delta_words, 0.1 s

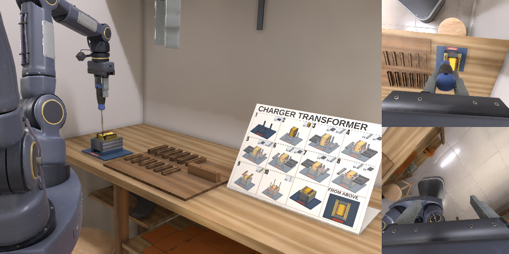R -40 12 615, 0 100 0, 20 0 -98, 110. L -331 236 1414, 2 100 2, -74 0 68, 31. Base. Camera 493, 1 25 97, 100 -3 0

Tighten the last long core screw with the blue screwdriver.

L down 5 tipaway 1 ccw 1 close 9 B500500500
